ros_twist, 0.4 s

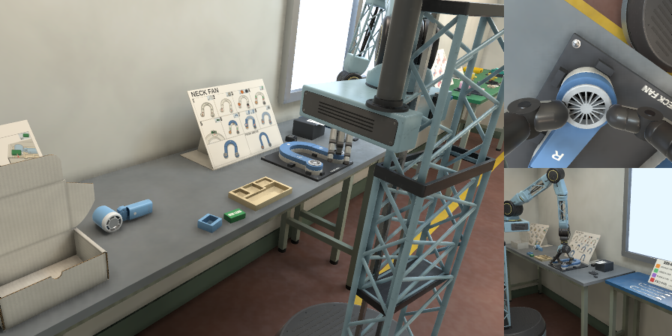R 430 -259 52, 0 0 -100, -67 75 0, 34, tips 0 -30 157, 30 120 162, 0 27 159, -30 123 158. Base. Camera -572 961 626, 72 -57 -40, -59 -80 7

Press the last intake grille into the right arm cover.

twist: {linear: {x: 0.000, y: -0.001, z: -0.029}, angular: {x: 0.00, y: 0.00, z: 0.00}}
gripper: {position: 0.036}
thumb: {thumb_x: 0.000, thumb_y: -0.002, thumb_z: 0.002}
index: {index_x: 0.000, index_y: 0.005, index_z: -0.005}
middle: {middle_x: 0.000, middle_y: 0.003, middle_z: 0.003}
ring: {ring_x: 0.000, ring_y: 0.006, ring_z: -0.004}
cmd_vel: {linear: {x: 0.000, y: 0.000}, angular: {z: 0.000}}
